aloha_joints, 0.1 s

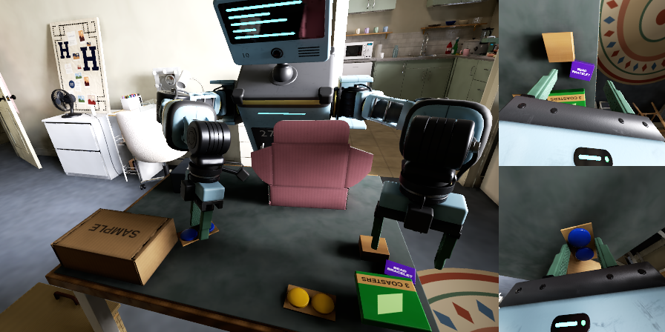R joints 135 11 -101 62 -92 87 -87, 672 -107 58, 19 -16 -97, 68 73 1, 47. L joints 126 32 -79 56 85 -100 9, 672 306 72, 0 0 -100, 27 96 0, 88. Torso joints 281. Base. Camera 1069 148 419, -86 -27 -43, -28 96 -6
[2.205, 0.554, -1.387, 0.977, 1.480, -1.749, 0.148, 0.80, 2.353, 0.197, -1.755, 1.085, -1.601, 1.527, -1.510, 0.43, 0.281, 0.000, 0.000, 0.000]

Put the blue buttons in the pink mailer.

[2.205, 0.554, -1.387, 0.977, 1.480, -1.749, 0.148, 0.80, 2.357, 0.196, -1.753, 1.086, -1.599, 1.531, -1.510, 0.39, 0.281, 0.000, 0.000, 0.000]
